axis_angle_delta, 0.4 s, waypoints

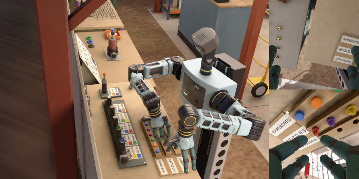R 366 135 993, -26 33 -91, -79 -62 0, 19, tips 19 -18 131, 19 17 131, -19 17 131, -19 -17 131. L 462 402 1126, 0 0 -100, 0 -100 0, 112, tips 19 66 131, 19 -66 131, -19 -66 131, -19 66 131. Base. Camera 1113 1166 2076, -40 -74 -54, -89 45 5

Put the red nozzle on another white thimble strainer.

right position: -2.8 2.9 -5.6; rotation: 0.90 0.44 0.01 0.4; gripper: 1.9; thumb: 0.0 0.0 0.0; index: 0.0 0.0 0.0; middle: 0.0 -0.1 -0.1; ring: 0.0 0.0 0.0
left position: 0.0 0.0 0.0; rotation: 0.52 -0.85 0.07 0.1
base: 0.0 0.0 0.0
